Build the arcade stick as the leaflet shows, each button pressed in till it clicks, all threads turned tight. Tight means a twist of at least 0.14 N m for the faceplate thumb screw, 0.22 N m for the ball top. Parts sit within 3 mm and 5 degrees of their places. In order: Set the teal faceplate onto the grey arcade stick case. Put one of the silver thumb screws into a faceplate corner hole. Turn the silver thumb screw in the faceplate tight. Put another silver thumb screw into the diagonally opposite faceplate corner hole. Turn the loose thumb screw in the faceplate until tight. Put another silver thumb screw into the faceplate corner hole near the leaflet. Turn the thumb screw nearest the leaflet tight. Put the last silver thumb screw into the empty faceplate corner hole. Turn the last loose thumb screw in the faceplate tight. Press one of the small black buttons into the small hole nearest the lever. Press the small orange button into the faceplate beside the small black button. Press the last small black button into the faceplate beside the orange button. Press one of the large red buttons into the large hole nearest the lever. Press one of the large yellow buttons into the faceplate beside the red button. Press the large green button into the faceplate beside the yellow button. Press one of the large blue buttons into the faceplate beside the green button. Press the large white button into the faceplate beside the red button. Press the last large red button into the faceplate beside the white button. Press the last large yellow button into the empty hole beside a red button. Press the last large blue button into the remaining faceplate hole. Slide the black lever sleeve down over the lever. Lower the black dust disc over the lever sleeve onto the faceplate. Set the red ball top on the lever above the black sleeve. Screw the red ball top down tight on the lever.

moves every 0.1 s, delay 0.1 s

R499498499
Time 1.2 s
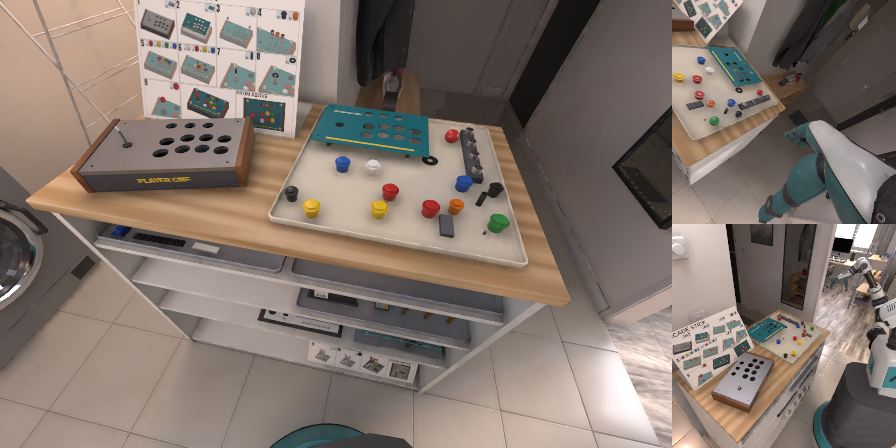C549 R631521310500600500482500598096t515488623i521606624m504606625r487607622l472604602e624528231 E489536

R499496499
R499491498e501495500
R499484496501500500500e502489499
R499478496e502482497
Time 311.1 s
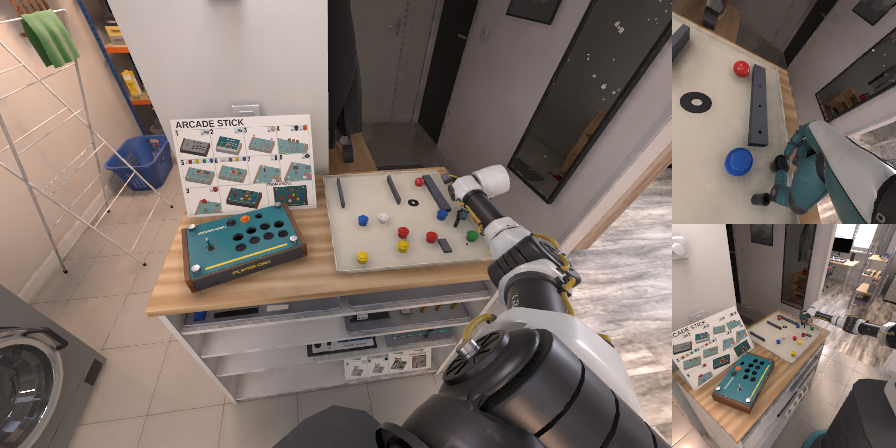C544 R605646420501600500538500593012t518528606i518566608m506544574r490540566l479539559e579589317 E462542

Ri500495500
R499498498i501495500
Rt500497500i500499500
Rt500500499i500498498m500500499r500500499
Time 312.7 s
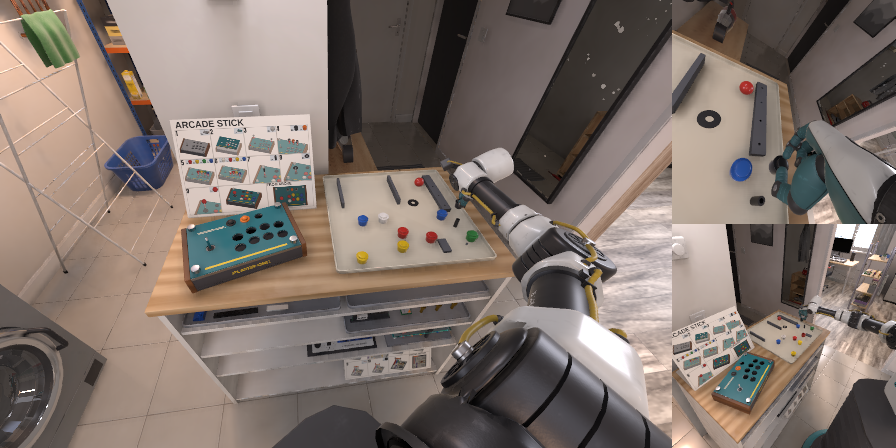C543 R598634421500600500532500595005t518532607i518560608m507544565r490541557l478540552e586583315 E462542

R443485500500491500500
R442489500500492501500
R441490499500492500500r499501499l500501499
R441491499500493500500
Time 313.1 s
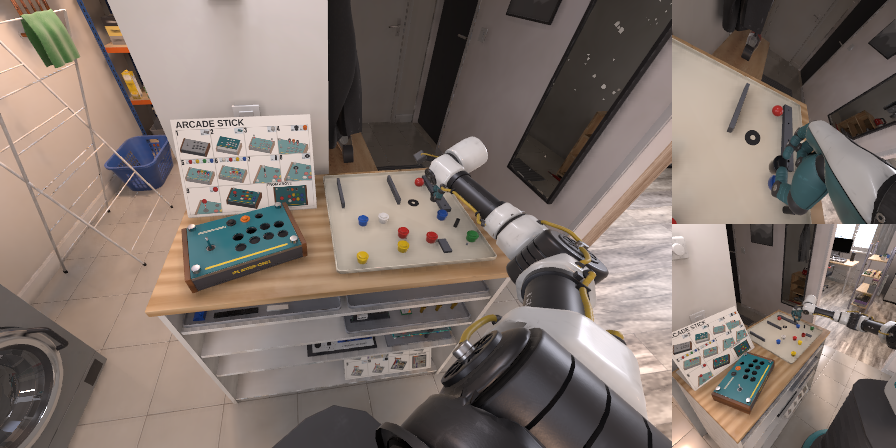C544 R576628421500600500520500598005t518532607i518560608m507545563r490542557l478541552e585584316 E462542

R441492498500493500500
R441493498500493500500
R441493497500493500500
R442494496499494500500
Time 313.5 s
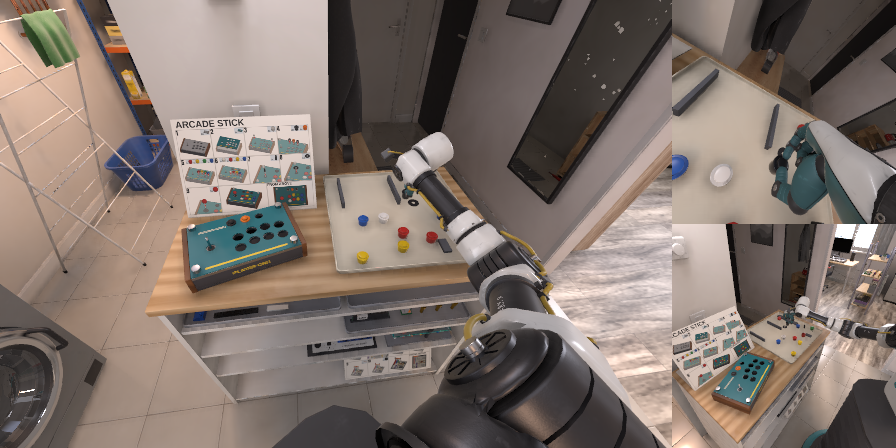C544 R553626421501600501510499599005t518532607i518560608m507545563r489542556l478542551e573595319 E462542

R442495496500494500500
R441495495500494500500
R442496495500493500500
R442496494500493500500
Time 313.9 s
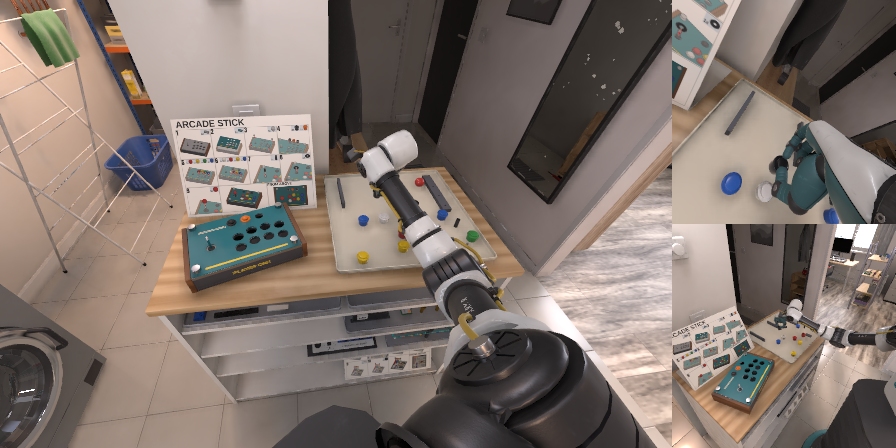C544 R531624420500600500502500600005t518532607i518560608m507545563r489542556l478542551e555603322 E462542

R442497493500494500500
R442496492500494500500
R442496492500494500500
R442497492500493500500
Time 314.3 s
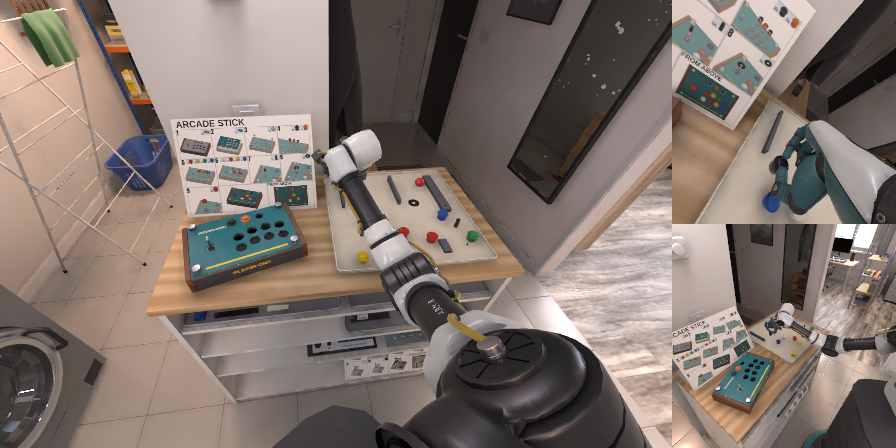C544 R508623418501600500493500600005t518532607i518560608m507545563r489542556l478542551e536607323 E462542

R443498491500494500500
R443498490500494501500
R443498489500493501500
R443499488501493500500
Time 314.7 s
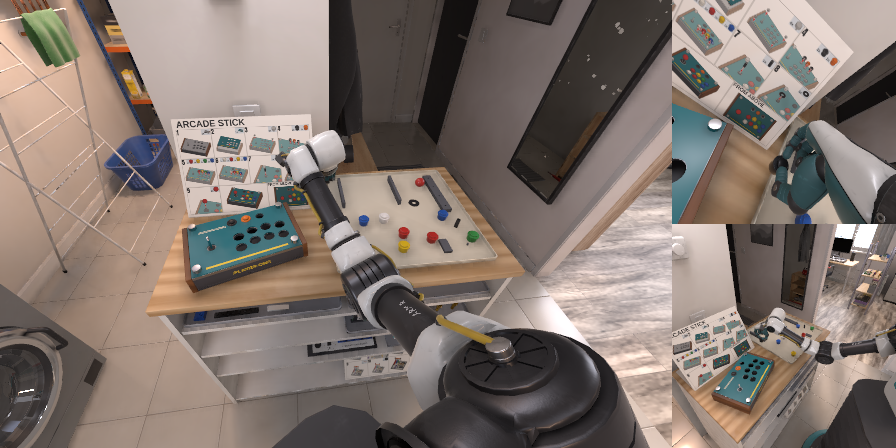C544 R486623415500600500485500599005t518532607i518560608m507545563r489542556l478542551e518606322 E462542

R443499488501493500500
R443500487500493500500
R445501486500492500500
R446503485500491500500
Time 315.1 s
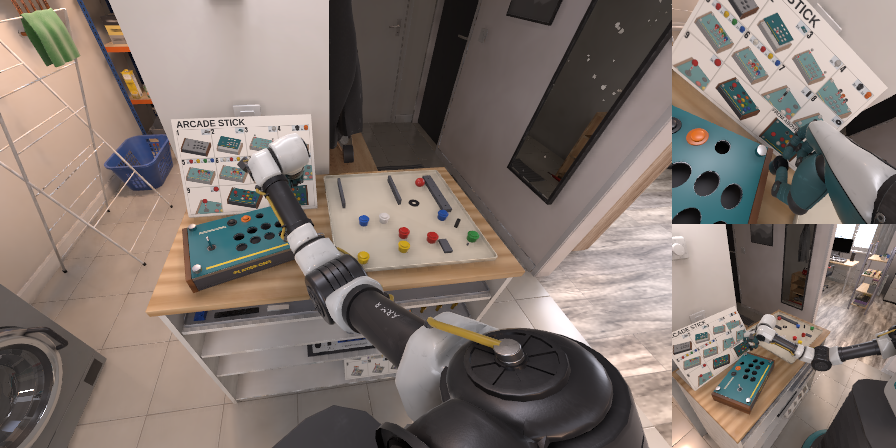C543 R463624411500600500475500597005t518532607i518560608m507545563r489542556l478542551e502603319 E462542

R453504486501491500500
R463506488501491500500
R478506492500493500500
R490503496
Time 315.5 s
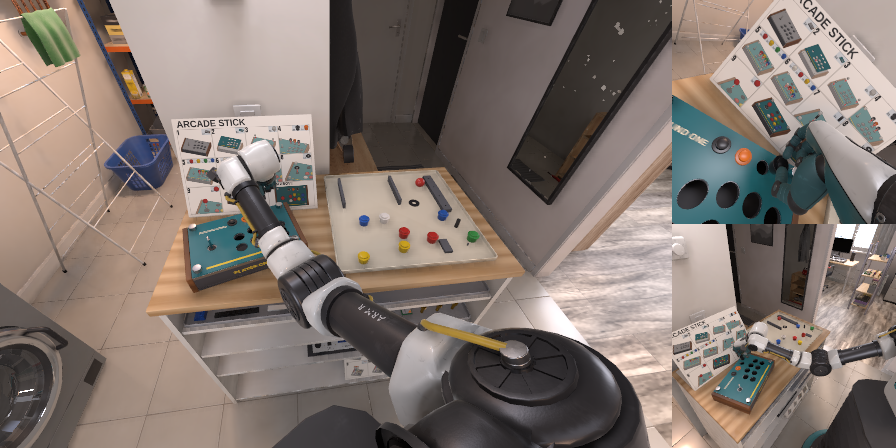C543 R446627406501600500463500593005t518532607i518560608m507545563r489542556l478542551e492599315 E462542

R498499498500499501500
hold
hold
hold
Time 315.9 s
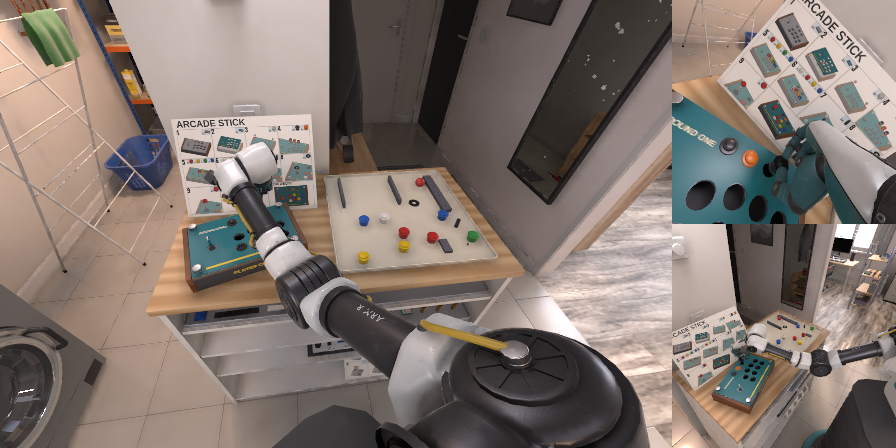C543 R445627406500600500462500592005t518532607i518560608m507545563r489542556l478542551e491599315 E462542

R500498499
R500503499
R500511500
R501517499
R501515499
R500509498
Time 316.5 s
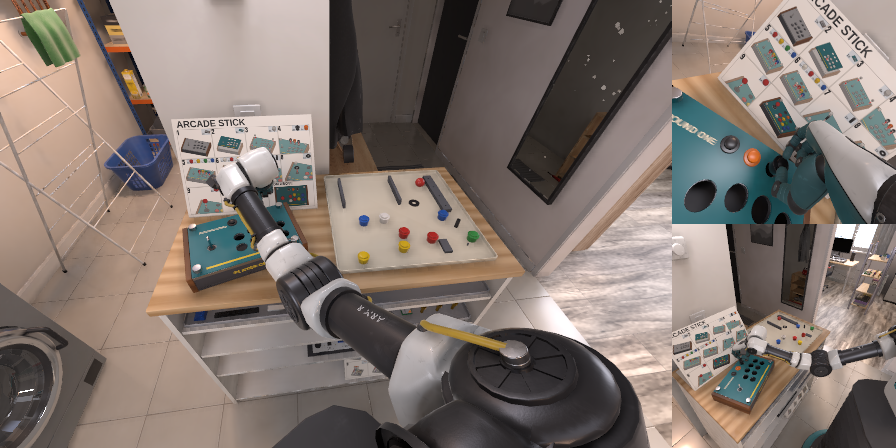C543 R445631406500600500462500592005t518532607i518560608m507545563r489542556l478542551e491600315 E462542

hold
hold
R500499499
R500498499
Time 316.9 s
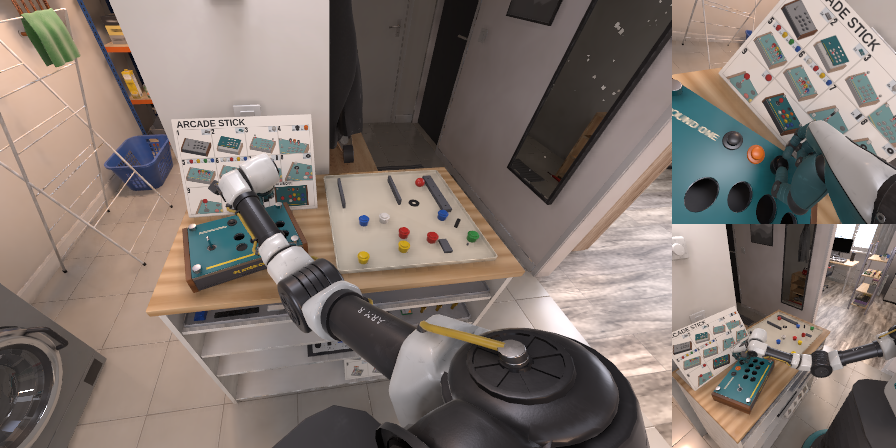C543 R445634406500600500462500592005t518532607i518560608m507545563r489542556l478542551e492600314 E462542

Rt499505497i501493496r500501500
R500501499
R500504499i501492496
R500507499
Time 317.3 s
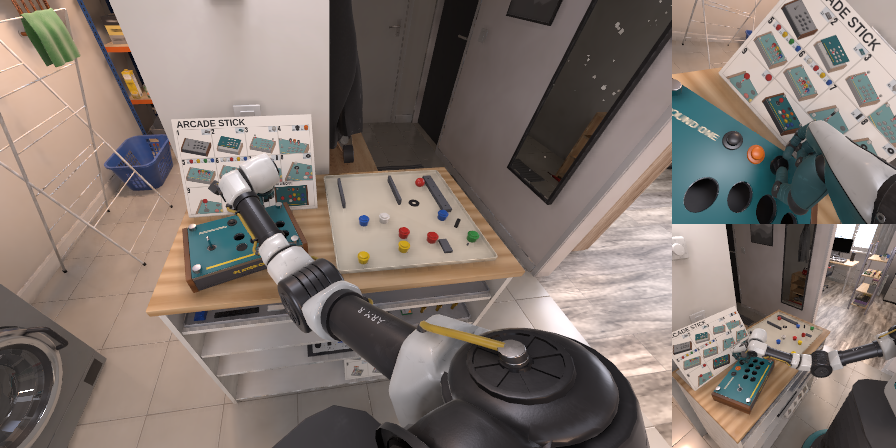C543 R445634406500600500462500592005t517532607i518560608m507545563r490543556l478542551e492601314 E462542

R500507499t500504497i501493496
R500506499t500503498i501494497
R500508499i501496498
R500511499t500504498i501495498
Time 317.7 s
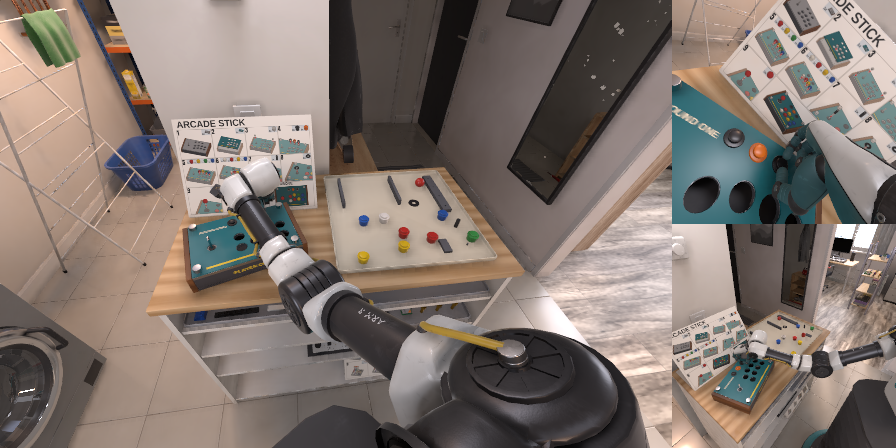C543 R445637406500600500462499592005t517532607i518560607m507545563r490543556l478542551e492601314 E462542

R500513499i501494498
R499513499t500505497i501493497
Rt501506497
hold
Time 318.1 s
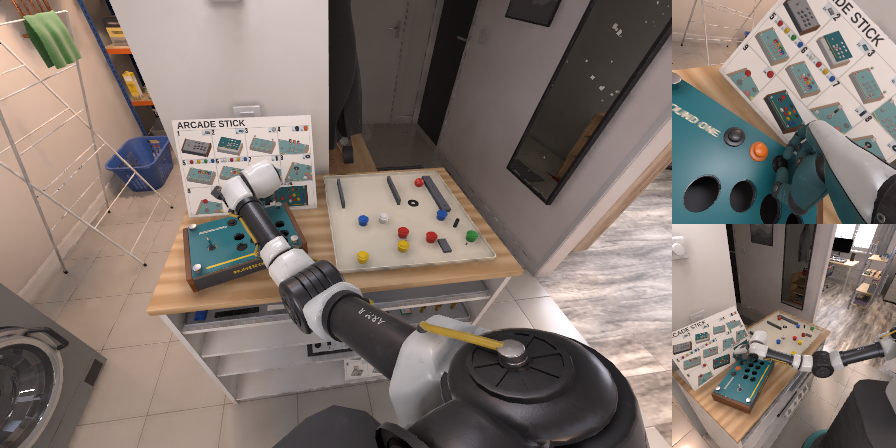C543 R445637407499600501462498592006t517532606i518560607m507545563r490543556l478542551e491601315 E462542

Ri501493498
hold
Rt500503499i500496499
Rt499500500i500499500
Rt500498500i500502500
Rt500497500
hold
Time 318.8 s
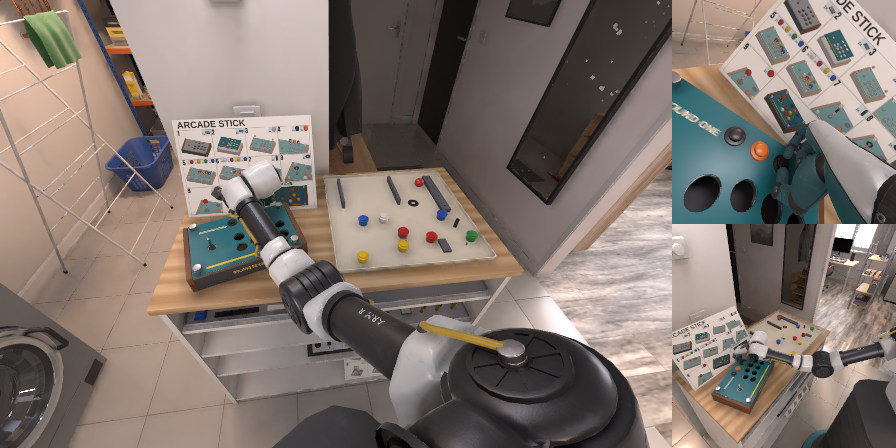C543 R445638407499600501462499592007t517531605i518560606m507545563r490543556l478542551e492601315 E462542

hold
R499500499t500494502i499509502m500499504r500498503l501498502
R499486498499499499500t500493503i498511503m500499506r500497504l500499503
R507477498500495499500t500493503i498512503r500498506l501498506
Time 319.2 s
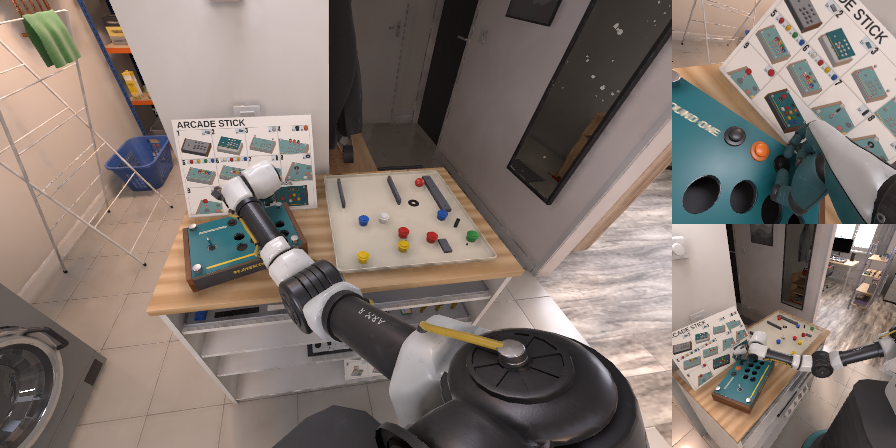C543 R445638407500600500462500592012t517527605i518564606m507544565r490542557l478541552e492601315 E462542

R520473497501488500500t500498501i499504501m500500506l500499504
R537481495500483500500t500501500i500499500m500500505
R548487495500482500500t500502500i500497500m500500505r500500502l500500502
R554492495500483500500t500502500r500500502
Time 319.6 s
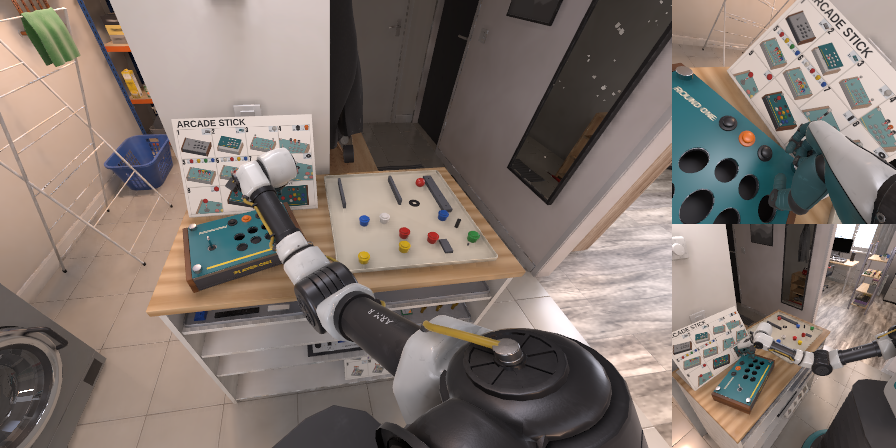C543 R455630405500600501447500585018t517524607i517570608m507544572r490540562l478540557e498604315 E462542

R556495495499484500500
R556496495499486500500r500500502l501500501
R556497495499487500500l501500501
R556498495499487500500r500500502
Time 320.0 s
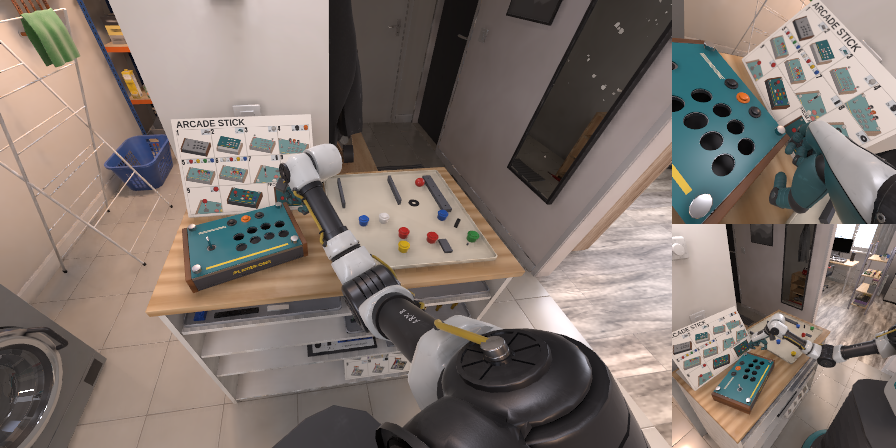C544 R476629404500600501431500573016t517525607i517569608m507544574r490540565l478540558e518610319 E462542

R557498495500487500500l500500501
R557498495500488500500
R557499495500488500500
R556499495499488500500
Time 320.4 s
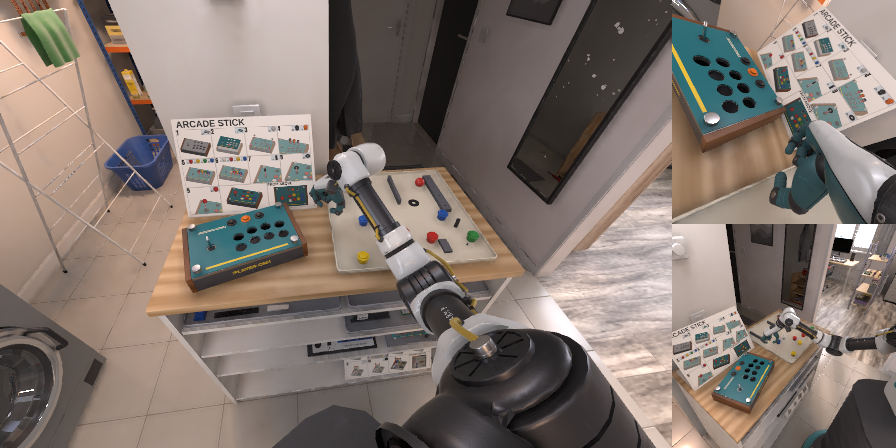C544 R498629402500600501420500560016t517525607i517569608m507544574r490540566l478540559e544609320 E462542

R556500495499488500500
R556501495499488500500
R556502495500488501500
R556503495500488501500
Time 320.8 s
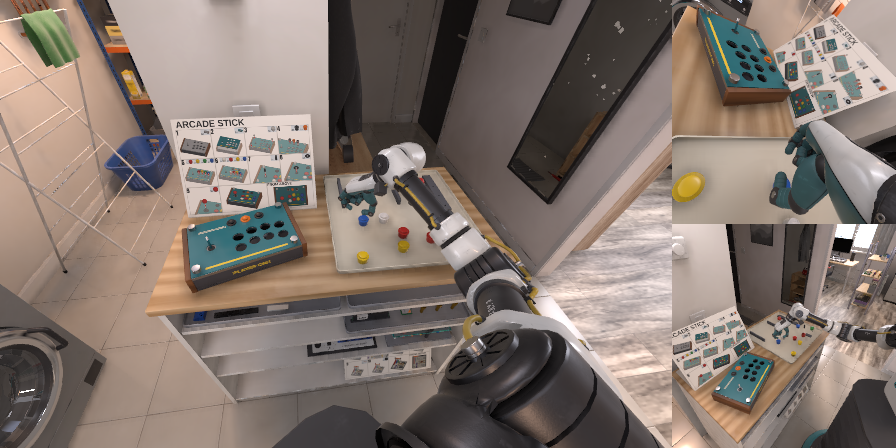C544 R520630401501600500411500546016t517525607i517569608m507544574r490540566l478540559e568598319 E462542

R555503495500487500500
R554505496499486500500
R552508496499486500500
R544512496499486500500
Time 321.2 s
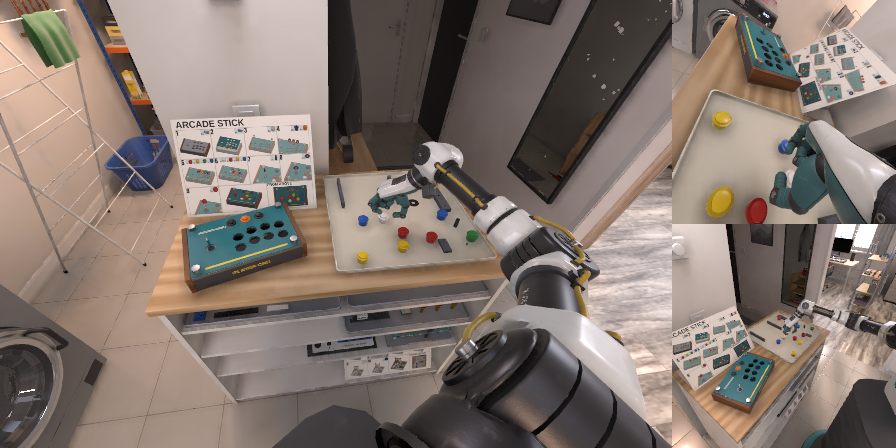C543 R541632400500600500404500529016t517525607i517569608m507544574r490540566l478540559e583584318 E462542

R532514496500487500500
R518512496500490500500
R507506497500494499500
R500501498500498499500
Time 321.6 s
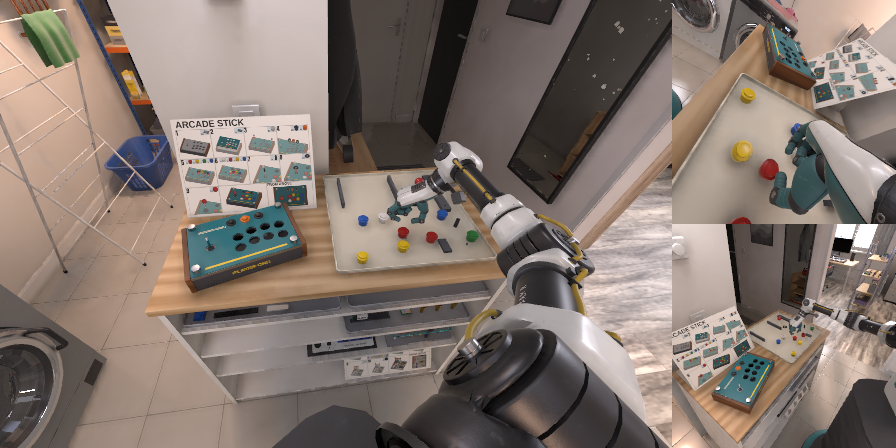C544 R553638399499600500401499514016t517525607i517569608m507544574r490540566l478540559e581584319 E462542

R499498498
hold
R500500498
R499509498
R498519498
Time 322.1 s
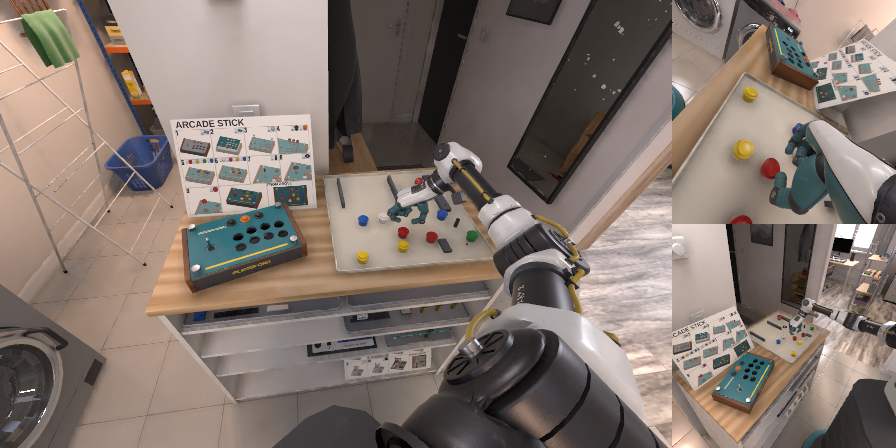C543 R553638399500600500401500513016t517525607i517569608m507544574r490540566l478540559e581584319 E462542

R498520498
R499515498500500500500
hold
hold
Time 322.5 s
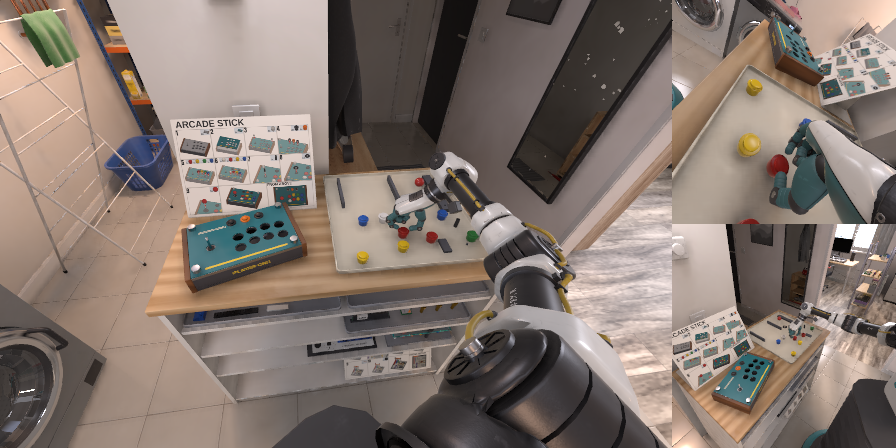C544 R553645399500600500401500513016t517525607i517569608m507544574r490540566l478540559e578588319 E462542

R500498498
Rt500510500i501490500
Rt500502499i500497499r500500499
R499498498t501503500i501496500r501500500
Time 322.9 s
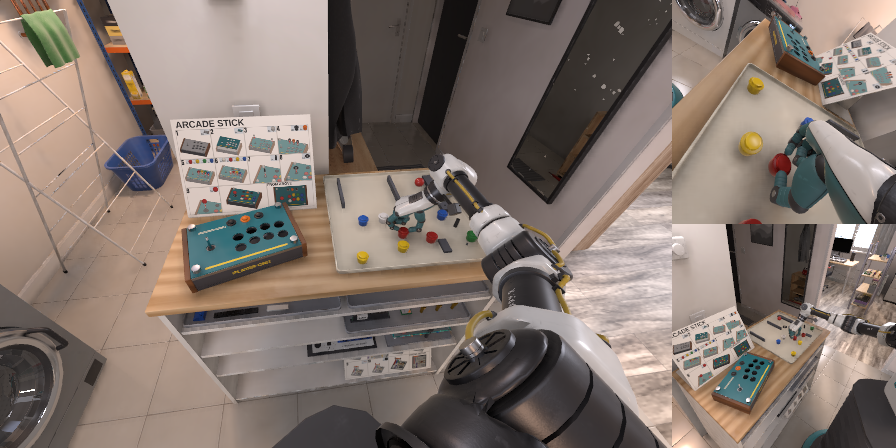C543 R553646399500600500401500513010t517529607i517565608m507544574r490540566l478540559e577589320 E462542

Rt500498499i500498499
Rt501501499i501496499m500500499r500500499l501500499
Rm500500497r500500497l501500497
Rt501504499i501496499
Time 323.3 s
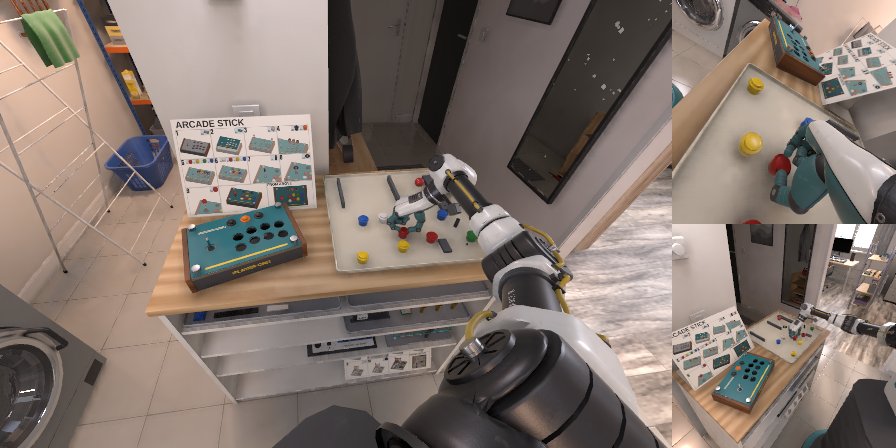C544 R553646399500600500401500513010t517528606i518563607m507544574r490540566l479540559e577589320 E462542

Ri500496499m500500497r500500497
Rt500505498i501494498m500500497r500500497l500500498
Rt500506498m500500497l500500498
Rm500500497r500500497l500500498
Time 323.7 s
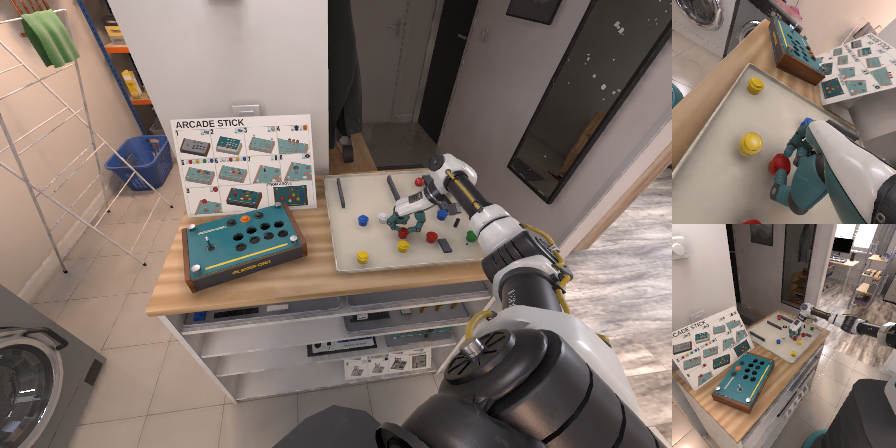C543 R553646399500600500401500513010t518529607i518563608m507544570r491540562l479540556e577589320 E462542

R499496498i501493497m500500497r500500497l500501498
R499483498
R497468499m500500497r500501497l500501498
R485460497500502500500
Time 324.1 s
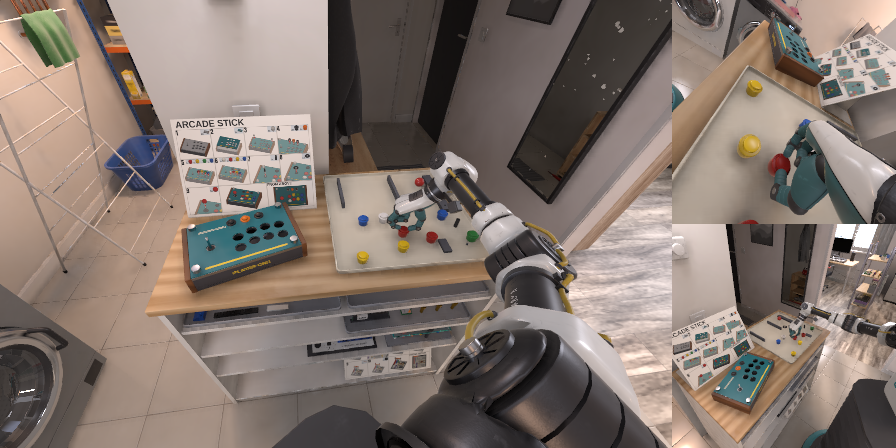C544 R553643399500600500401500513009t518529607i518563608m507544566r491540559l479541553e578588319 E462542

R470462494500504500500m500500497l500501498
R456470492500505500500m500501498r499501499
R449478492500504500500
R446485492500503501500
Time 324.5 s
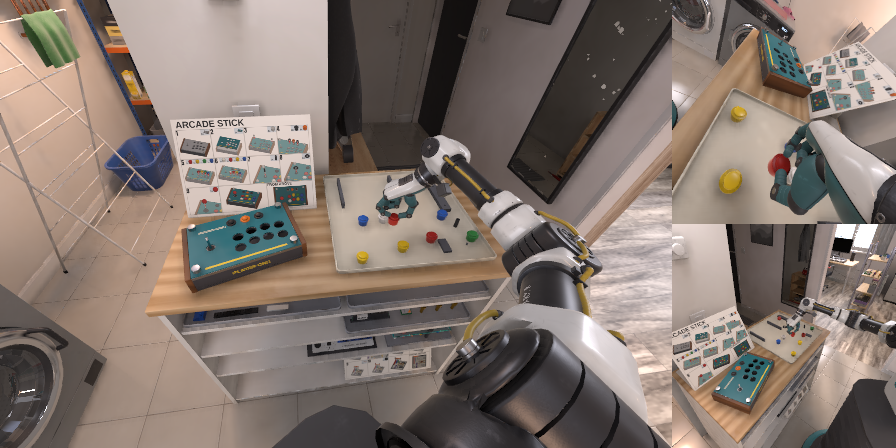C543 R540630397501600500402501518010t518529607i518563608m507545563r490541557l478542551e583582318 E462542

R445488492500503501500t500506497r500502499
R445490492500503501500
R444492492500503500500
R444493492500503500500
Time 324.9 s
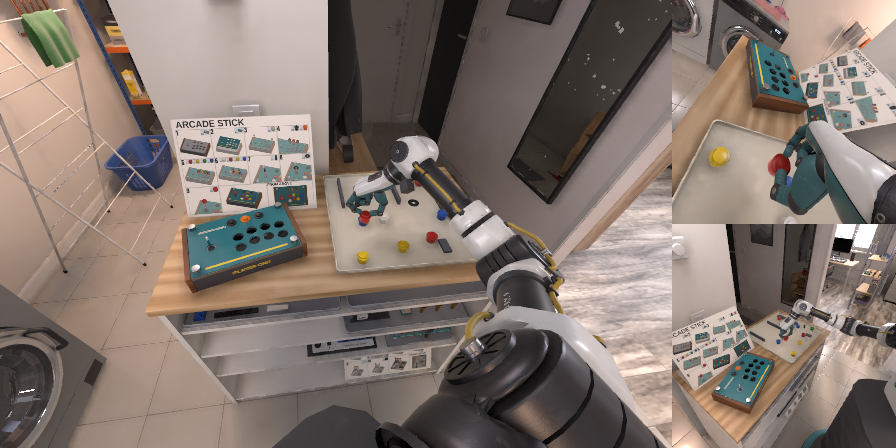C544 R519626394500600500402500522010t518529607i518563608m507545563r490543556l478542551e575591320 E462542

R445493492501503500500
R445494492501503500500
R444495491500503500500
R445496491500502500500
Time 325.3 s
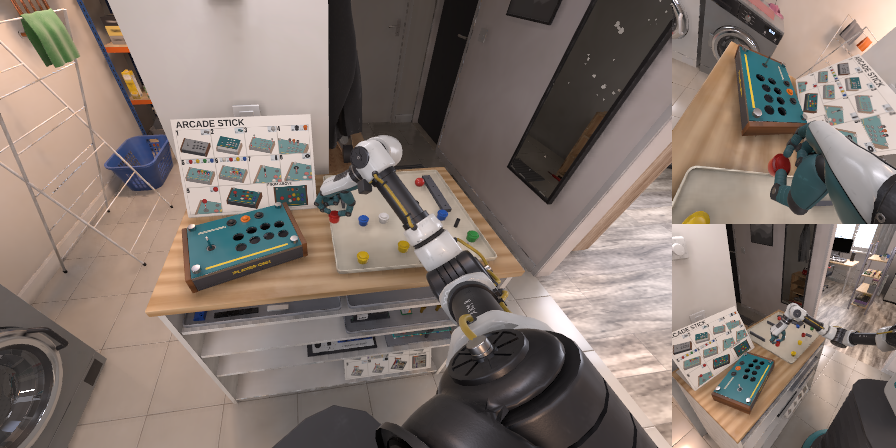C543 R498624392500600500403500526010t518529607i518563608m507545563r490543556l478542551e557603321 E462542

R445496491500502500500
R446496492501503500500
R445497492501503500500
R445497491501503500500
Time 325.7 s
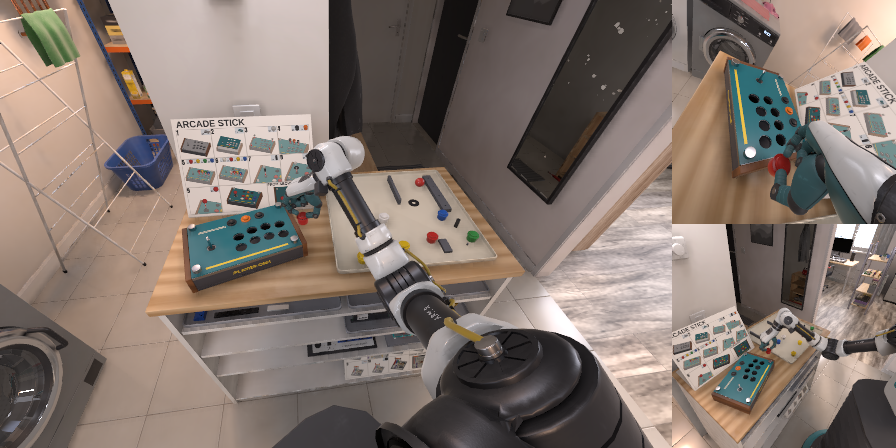C544 R476623389500600500404500529010t518529607i518563608m507545563r490543556l478542551e534610321 E462542

R445498491500502500500
R445499491500503500500
R445500492500503500500
R447502492501503500500
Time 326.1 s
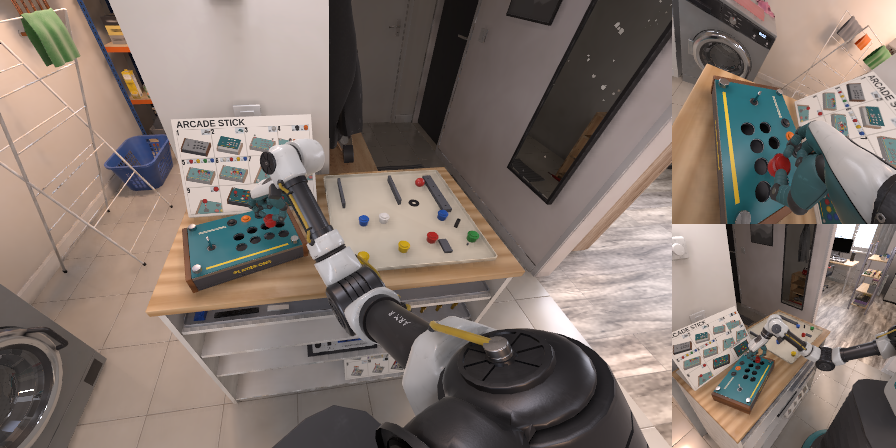C543 R455623386500600499406500533010t518529607i518563608m507545563r490543556l478542551e511609317 E462542

R450503492501503500500
R460506493501503500500
R471507494501503500500
R486506496
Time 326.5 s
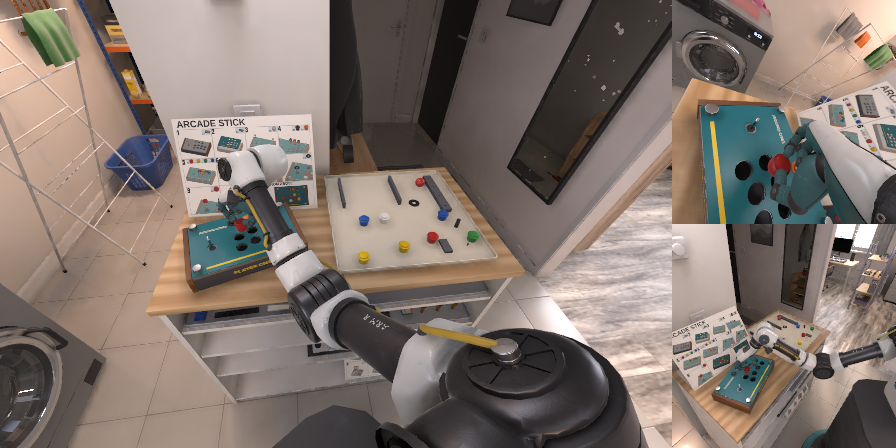C543 R437626384500600500407500537010t518529607i518563608m507545563r490543556l478542551e496605312 E462542

R495501498
hold
hold
hold
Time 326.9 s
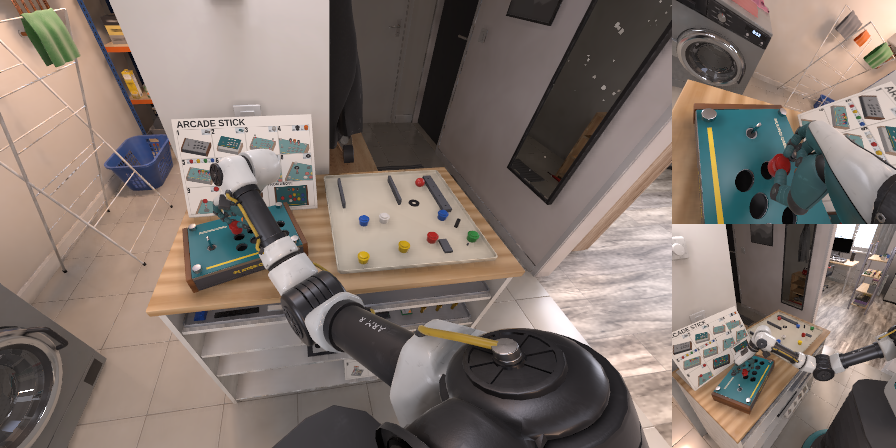C543 R435627384500600500407500538010t518529607i518563608m507545563r490543556l478542551e493605311 E462542

hold
R500498499
R501498500500501500500
hold
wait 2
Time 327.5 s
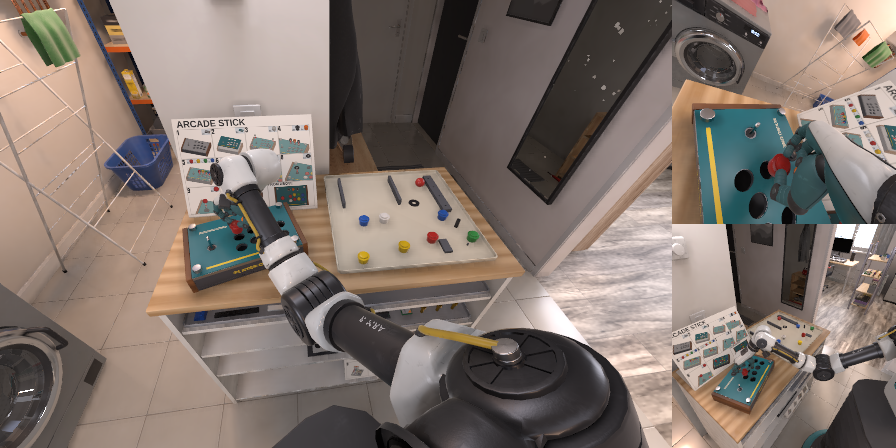C543 R435627384500600500408500539010t518529607i518563608m507545563r490543556l478542551e493605311 E462542

R500508497
R500517497500500499500
R500520496
R500513498
R500506498
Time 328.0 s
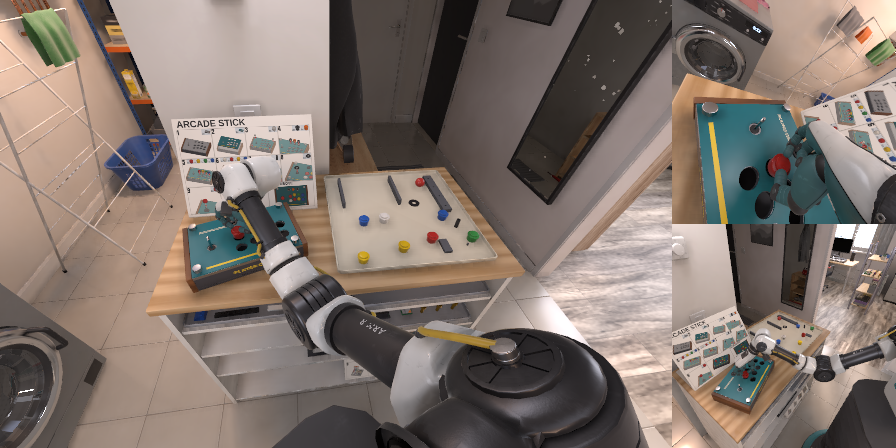C543 R435632384500600500408500539010t518529607i518563608m507545563r490543556l478542551e493606310 E462542

hold
R500498499
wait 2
R500501499t499507496i501493497
R500504499i501492497
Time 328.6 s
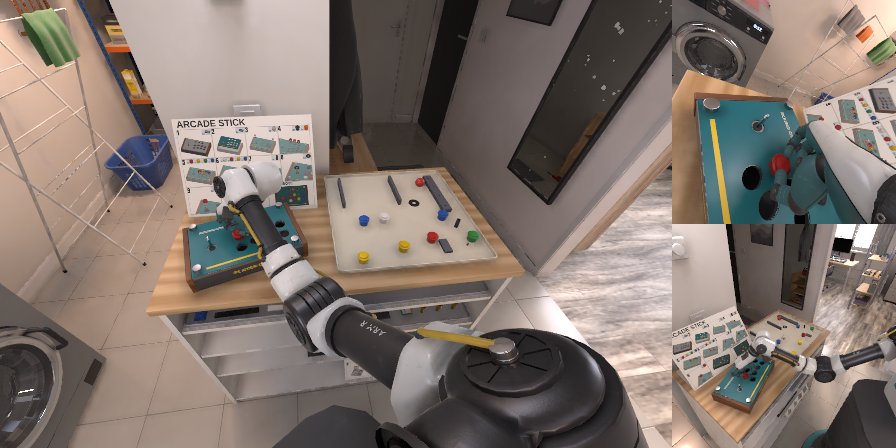C543 R435634384500600500408500539010t518529607i518563608m507545563r490543556l478542551e494607309 E462542

R500507498
R500507498t500507496
R500507499
R500508499
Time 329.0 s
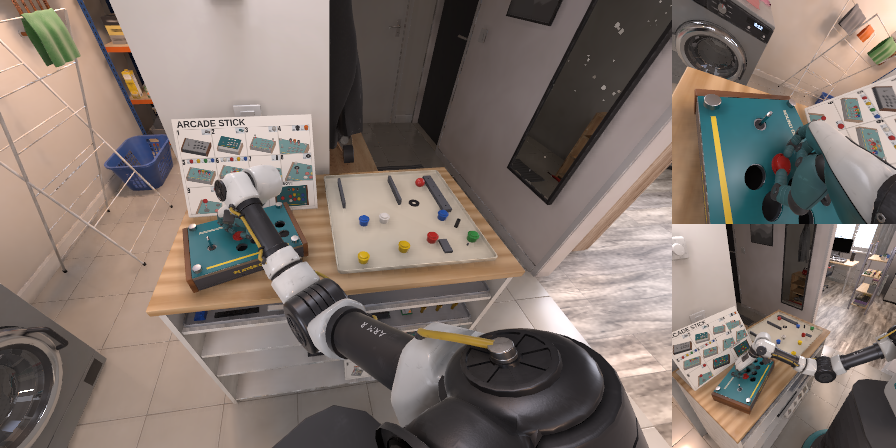C543 R435637384500600500408500539010t517529607i518563608m507545563r490543556l478542551e494608309 E462542

R500511499
R500513499
hold
hold
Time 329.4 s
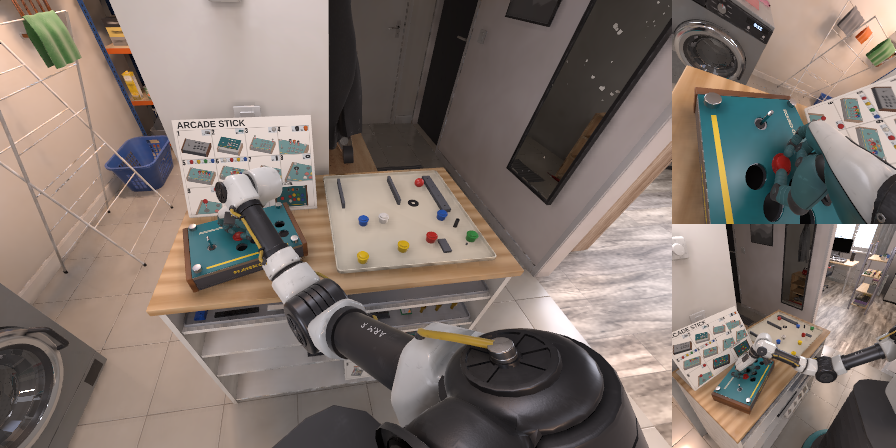C543 R434637385500600501408499538010t518529606i518564607m507545563r490543556l478542551e494608310 E462542

hold
R500512499t500503499i501495499
Rt500500501i500499500
Rt500498500i500502500
Rt499497501i499503501
Rt499497500
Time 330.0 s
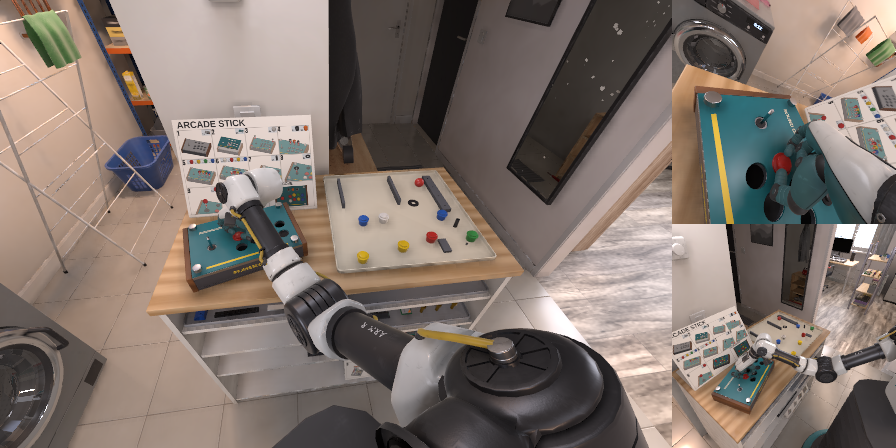C543 R434638385500600501408499538010t518529605i518564606m507545563r490543556l478542551e494608310 E462542

hold
R500501498t499497502i499504503
R500487498i499505503
R506477497499505500500t500497503i499506504
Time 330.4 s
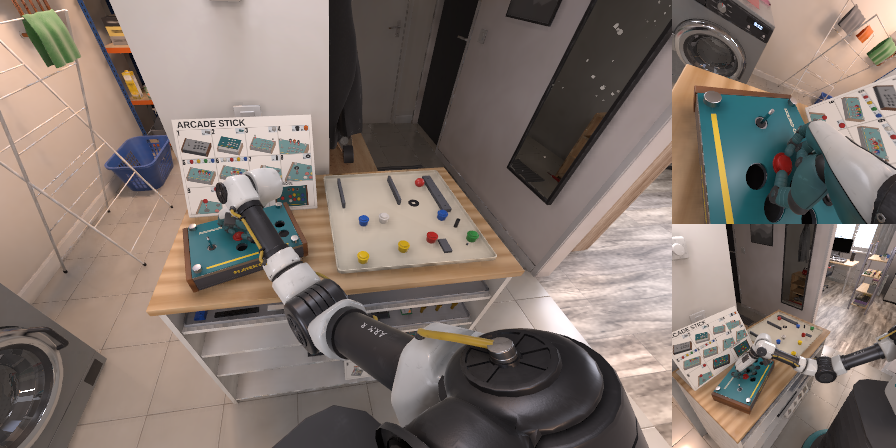C543 R435638384500600500408500539014t517526605i518565606m507545563r490543556l478542551e494608309 E462542

R517473495500512500500t500499500i499504501m500499502r500499501l500499501
R532480490500517500500t500501500i500501500m500499505r500499502l500500503
R544487487500518500500i500499499m500498507r500498506l500499504
R551492486500518500500t500501500m500499507r500499504l501497504
